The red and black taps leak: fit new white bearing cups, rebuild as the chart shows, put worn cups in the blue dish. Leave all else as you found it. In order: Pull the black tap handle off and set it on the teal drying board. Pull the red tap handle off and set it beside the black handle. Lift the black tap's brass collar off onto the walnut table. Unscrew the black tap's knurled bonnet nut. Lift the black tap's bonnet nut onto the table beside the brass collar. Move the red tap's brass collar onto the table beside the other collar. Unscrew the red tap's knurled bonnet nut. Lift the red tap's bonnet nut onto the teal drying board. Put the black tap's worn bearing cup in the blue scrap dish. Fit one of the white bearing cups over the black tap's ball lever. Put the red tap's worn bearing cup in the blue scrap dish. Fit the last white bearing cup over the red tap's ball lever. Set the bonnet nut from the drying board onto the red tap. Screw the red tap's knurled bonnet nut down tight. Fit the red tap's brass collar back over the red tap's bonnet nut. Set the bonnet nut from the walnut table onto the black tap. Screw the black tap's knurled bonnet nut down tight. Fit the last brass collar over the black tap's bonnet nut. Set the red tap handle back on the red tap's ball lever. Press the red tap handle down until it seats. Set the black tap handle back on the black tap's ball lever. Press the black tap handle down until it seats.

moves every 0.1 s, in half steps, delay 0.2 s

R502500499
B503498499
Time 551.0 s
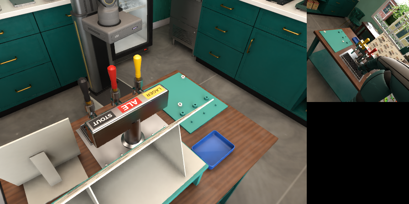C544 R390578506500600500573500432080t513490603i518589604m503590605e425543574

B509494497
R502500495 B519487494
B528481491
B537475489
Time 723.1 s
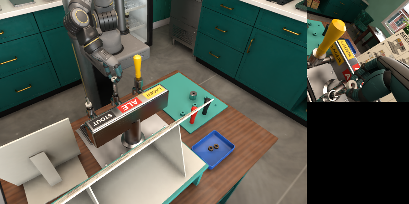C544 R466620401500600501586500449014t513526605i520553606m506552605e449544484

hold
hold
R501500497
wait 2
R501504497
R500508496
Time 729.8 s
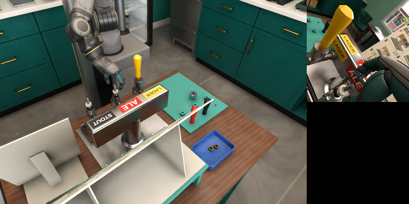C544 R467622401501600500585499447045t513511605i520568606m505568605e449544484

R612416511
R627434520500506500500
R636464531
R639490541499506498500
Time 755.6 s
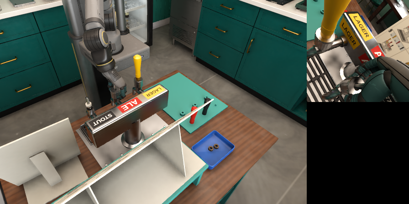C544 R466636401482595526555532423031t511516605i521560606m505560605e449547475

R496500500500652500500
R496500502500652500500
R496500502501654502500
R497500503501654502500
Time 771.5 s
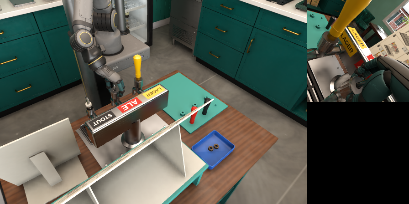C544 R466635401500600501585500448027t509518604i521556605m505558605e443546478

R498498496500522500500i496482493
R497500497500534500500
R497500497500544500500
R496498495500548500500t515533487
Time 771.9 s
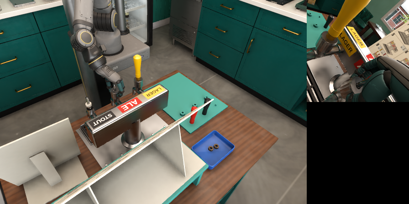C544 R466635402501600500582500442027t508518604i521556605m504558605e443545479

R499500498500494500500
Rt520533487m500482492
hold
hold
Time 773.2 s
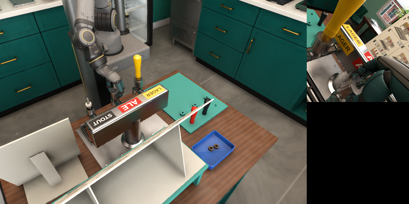C544 R466635402501600500579499438033t508515604i520560606m505561606e443545480

Rt503496500i500506500m500507499
R501498497t503499500m500503500
R501482497
R500464500
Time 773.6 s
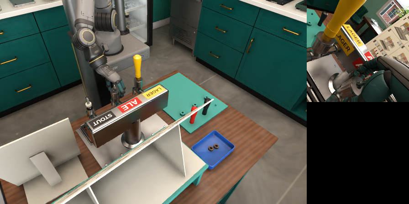C544 R466635402501600500579500438045t511510604i520567606m505568605e444545480

R500444500t501501500
R498432501
R494432500
R481438501500502500500
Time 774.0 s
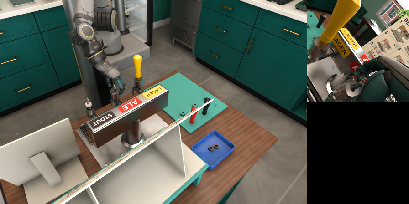C544 R466628402501600500579499438043t512511604i520567606m505568606e444544484

R450452505
R417466508
R386488507
R367510502502502499500
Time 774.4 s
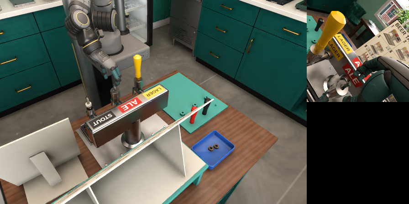C544 R460620402501600500578499438043t513511604i520567606m505568606e444543488

R362534495
R363554486501502502500
R371572479501502502500
R379586473
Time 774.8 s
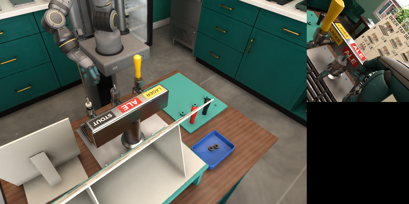C544 R437625402501600500578499437043t513511604i520567606m505568606e440544483

R390598467501504502500
R399606463
R410614459
R419620455498504501500
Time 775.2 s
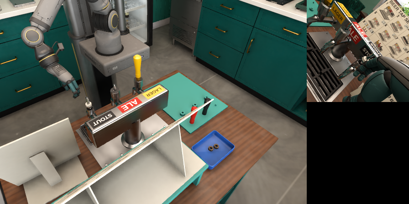C544 R421638398501600501577500436043t513511604i520567606m505568606e432551470

R430626451
R439630451
R450630451499502503500
R460628454499502503500
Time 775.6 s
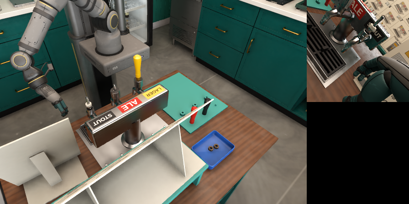C544 R409657391501600501576500435043t513511604i520567606m505568606e422564457

R472616462
R485602474
R494578485
R499556492
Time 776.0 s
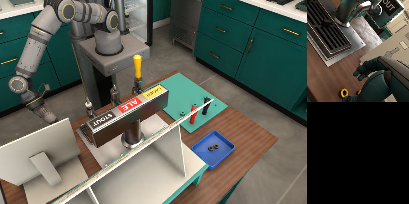C544 R403676384501600501576500435043t513511604i520567606m505568606e415580449

R501532497
hold
hold
hold
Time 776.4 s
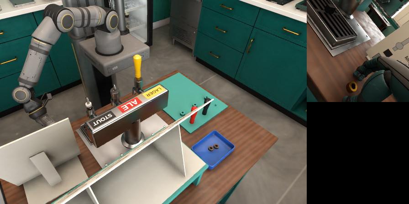C544 R402683384500600500575500434043t513511604i520567606m505568606e414585447

hold
R501500497500502500500t500505501i500495500m500494500
Rt500505501
R501500497498502501500t500505500i500495500
Rt500505500i500494500m500494500
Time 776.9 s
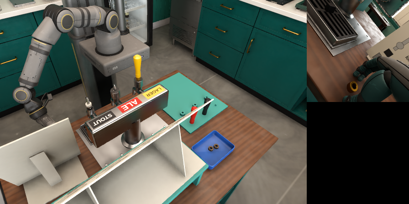C544 R403683383500600500575500434037t513514605i520564606m505564606e414585447

Rt500506500i500494500m500494500
R502500499500500500500t500505500i500494500m500494500
Rt500505500i500493500m500494500
Rt500506500i500494500m500494500
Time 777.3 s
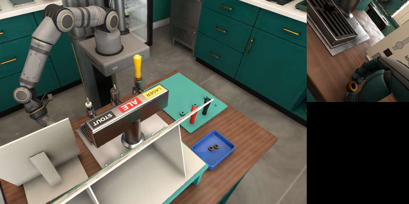C544 R402683383500600499575500434025t513519605i520557606m505557606e414585447

Rt500506500i500493500m501494500
Rt500506499i500493499m501494499
Rt500507499i500493499m500494499
Rt500502499i500499499m500494499
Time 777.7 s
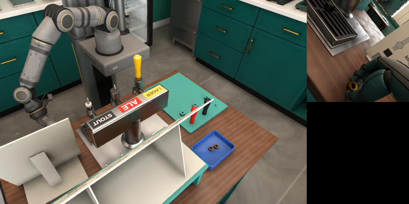C544 R403683383500600500575500434015t513523605i520551606m506550606e414585447

Rt500507498i499497499m500499499
Rt501511497i498495498m500498498
Rt501510498i499496499m500500499
Rt501508498m499498499
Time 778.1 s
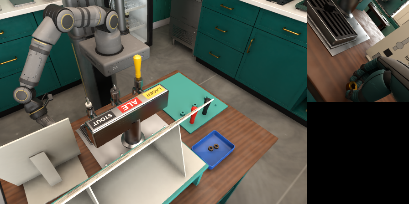C544 R403683383500600500575500434013t513524605i520550606m506549605e414585447

hold
Ri499495498
hold
R502498499
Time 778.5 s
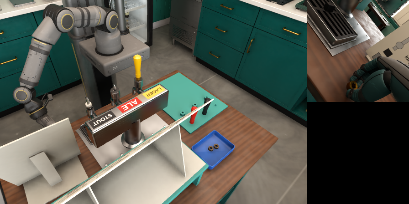C544 R403683383500600500575500434012t512525605i521550606m505549605e414585447

R503482501
R504462500
R512428504500502500500t501508498
R524400505i499494499
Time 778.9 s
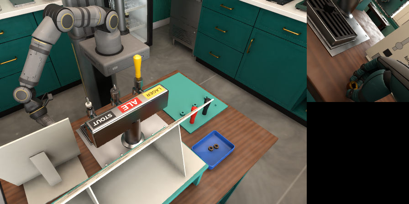C544 R403681383500600500575500434012t512525605i521550605m505549605e414583448

R536378509500504500500
R546366514500506500500t501509498m500497499
R556362516500508500500t501510498i498493498
R563364518502508499500
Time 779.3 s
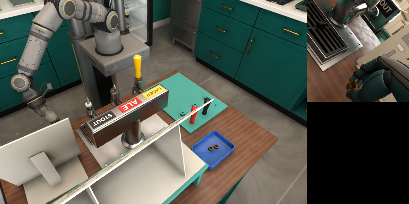C544 R407664384500600499573500432012t512525605i521550606m505549605e419570453

R573368520502508499500
R578372522502508499500
R586378526502508499500
R593384527500508500500
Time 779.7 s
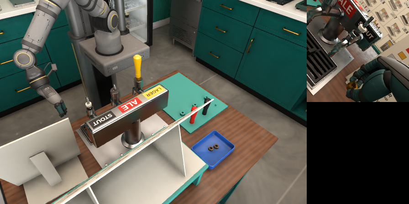C544 R418643387500600500570500429012t512525605i520550606m505549605e429556463

R603392530500508500500
R612402532500508500500
R619414534501508497500
R626428535501508497500
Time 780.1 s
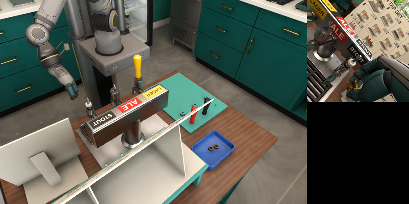C544 R436624393499600499566500425012t512525605i520550606m505549605e438547477

R630448538501506497500
R629468536500506500500
R615492533
R595512526500504500500
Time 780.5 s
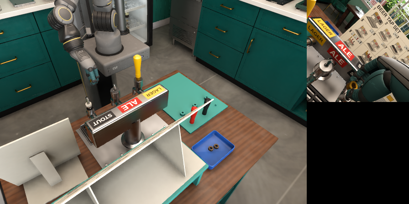C544 R456616398500600499563500423012t512525605i520550606m505549605e444543489

R563524518
R536528509
R517522504
hold
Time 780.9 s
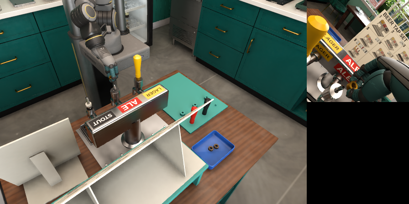C544 R466618401500600499562500422012t512525605i520550606m505549605e446542492

hold
hold
hold
R499500498
R498504496
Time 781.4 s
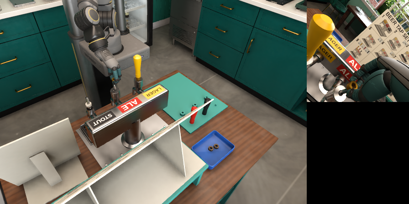C544 R466620401500600499562500422012t512525605i520550606m505549605e446543492

R497508497
R496512495502500499500
R497512497
R498512496
R499510498
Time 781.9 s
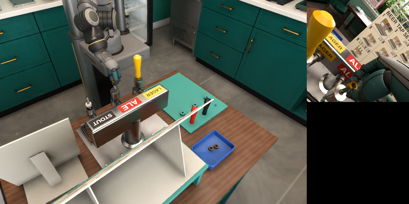C544 R466622401500600500562500422012t512525605i520550606m505549605e446543491

R499510498
R499510498
R499510498
R500512500
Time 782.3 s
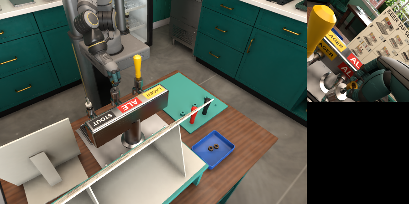C544 R466623401500600500562500422012t512525605i520550606m505549605e446543490

R500512500i498492497
R500514500
R500514500
R499514498
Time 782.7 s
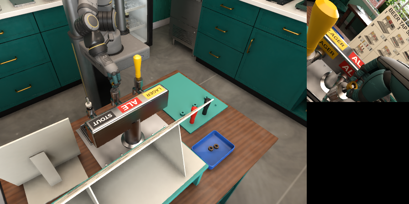C544 R466626401500600500562500422012t512525605i520550606m505549605e445543489

R501514497
R501514497
R502514499
R500514500
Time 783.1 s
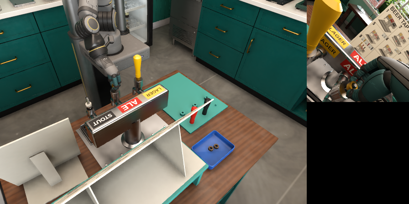C544 R466628401500600500562500422012t512525605i520550606m505549605e445543488

R500514500
R500512500
R500510500
hold
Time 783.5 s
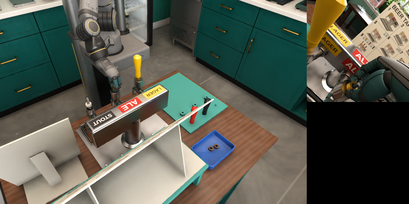C544 R466630401500600500562500422012t512525605i520549606m505549605e445543487

R500500500
hold
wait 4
R501500497500498500500t501508498i499494498m500498500
Rt501503499i500497499m500499500
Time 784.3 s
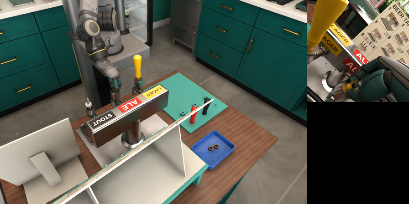C544 R466630401500600500562500422012t512525605i520550606m505549605e445543487

Rt500499500i500501500m500501500
R500500500500498500500t500499500
R500500500t500499500i499502500m500502500
R500498500t500498500i500503500m500503500
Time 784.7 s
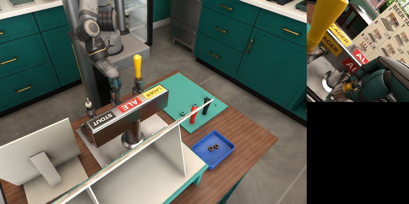C544 R466630401500600500563500422015t512523605i520551606m505550605e445543486

R499484498500502500500t500496500i500505500m500506500
R499468498t500492500i500511500m500511500
R497450497t501488500i500515500m500515500
R491440495500502500500t501490499i500513499m500513500
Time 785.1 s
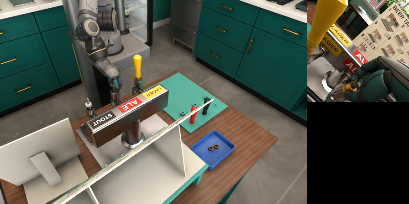C544 R466627401500600500563500422027t512518605i520558606m505558605e445543488

R466438486500504500500
R438444475500508500500
R408460464500512500500t500499500i500501500
R387480455500516500500
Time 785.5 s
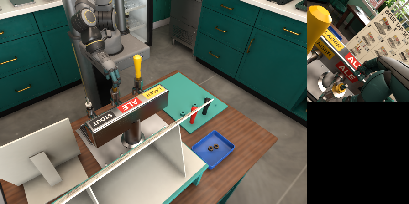C544 R462619399500600500561500421046t513510604i520568605m505568605e445543491

R374502450501518502500
R369518449501520502500
R369532449501520502500
R372542450500522500500
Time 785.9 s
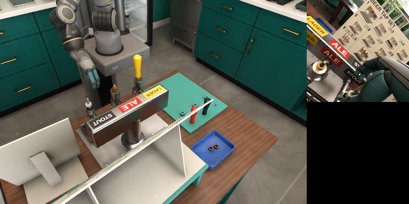C544 R443617392500600500554500416046t513510604i520569605m505568605e442544484

R375552451500522500500
R378560454498522501500
R381570456498522501500
R386576458498522501500
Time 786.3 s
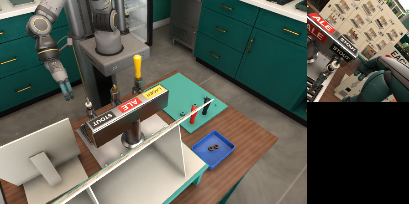C544 R423625385501600501544500410046t513510605i520569605m505568605e437548473

R392584457498522501500
R397592460499522503500
R405600463499522503500
R411606467501522502500
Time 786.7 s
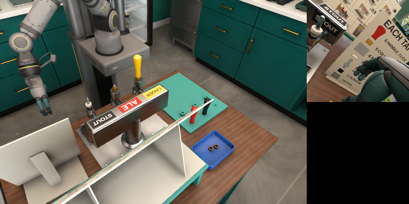C544 R405637378501600500533500406046t513510605i520569605m505568605e430556462

R422614471500522500500
R433622473498520501500
R451626479498516501500
R466624486498514501500
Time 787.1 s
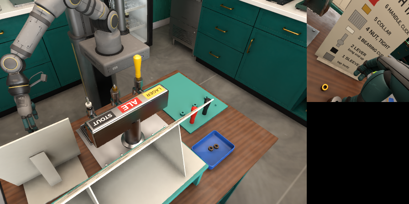C544 R391657373500600501521501402046t513510605i520569605m505568605e421568453

R481612490
R491596495
R497572499
R502552499
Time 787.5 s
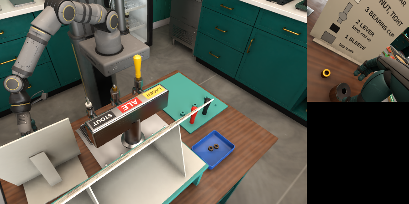C544 R387673371500600500516500401046t513510605i520569605m505568605e415580449

R502530499
hold
hold
hold
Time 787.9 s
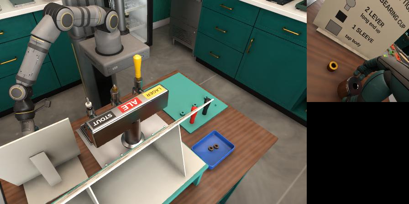C544 R387680371500600500516500401046t513510605i520569605m505568605e414584448

hold
R503498501t500505500i500495500m501495500
R503498503500502500500
R503498503t500505500i500495500m500495500
Rt500505500i500495500m500495500
Ri500495500m500495500
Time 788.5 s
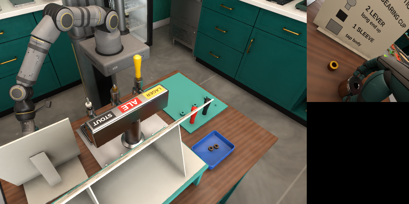C544 R387680372500600500515500401039t513513605i520565605m506564605e413584448

Rt500504500i500495500m500495500
Rt500499500i500495500m500495500
Ri500501500m500497500
Rt500507499i500498499m500498499
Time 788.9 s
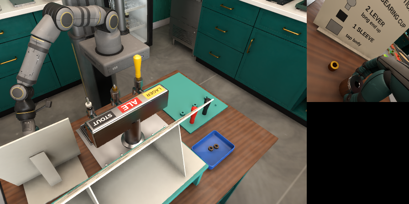C544 R387680372500600500515500401031t513515605i520560606m506559606e413584448

R503496501t501515497i499496499m500496498
R504482500501498502500t501517497i499493499m500495498
R509462501501496502500
R526432505500488500500i499491498m499492498
R545406510500480500500t501514497
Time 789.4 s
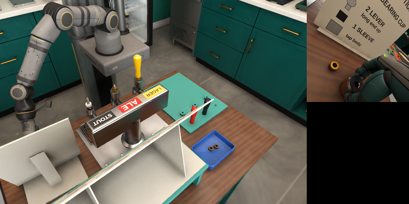C544 R388678372500600500516500401029t513518604i520560606m506559605e414582448

R564388515500470500500t502516496i499490498m499491497
R578378518500460500500t502517496i499491498m500492497
R587376519500454500500
R592378519502452499500
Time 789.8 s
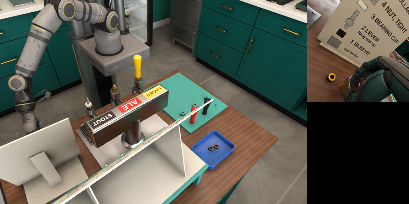C544 R394665373499600500526500403028t513517604i520559605m505558605e419571452

R597380521502450499500
R597382521502450499500
R602384523502450499500
R604386523502450499500
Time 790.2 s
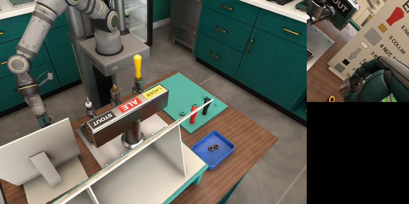C544 R408646376499600499550500413028t513517604i520559605m505558605e426560459

R609390523502450499500
R609394523502452499500
R607404524502458499500
R600418522502464499500
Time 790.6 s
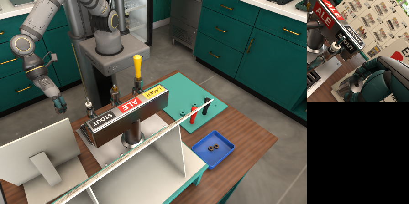C544 R427626380499600499573500432028t513517604i520559605m505558605e432554465

R587442519502472499500
R572464514500480500500
R549490510
R528508506500494500500
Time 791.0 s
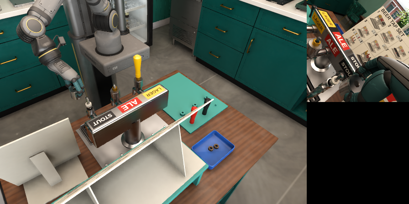C544 R441615383499600500584500446028t513517604i520559605m505558605e437551468

R514514503
hold
R502504499
hold
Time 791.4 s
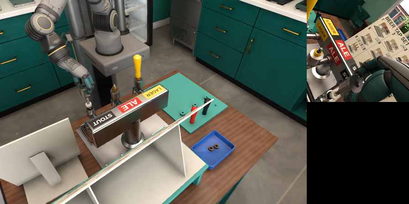C544 R445617384499600500585500448028t513517604i520559605m505558605e437550469

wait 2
R499504498501500497500t500517496
R497508499503500497500
R497512499
R497512499504500498500
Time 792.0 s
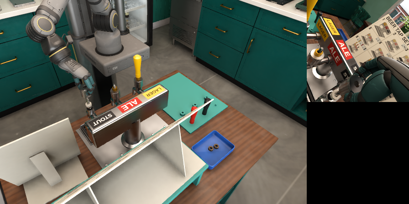C544 R445617384500600500585500448028t512518604i520559605m505558605e437551468

R497512499504500498500
R497510499
R500508500
R500508500
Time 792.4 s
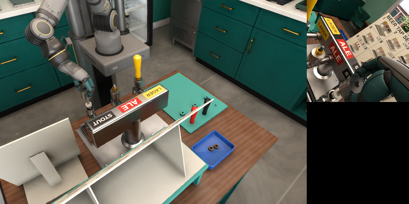C544 R444619384501600502585500448028t512518604i520559605m505558605e436552467

R502510499
R502512499
R502514499
R500514500
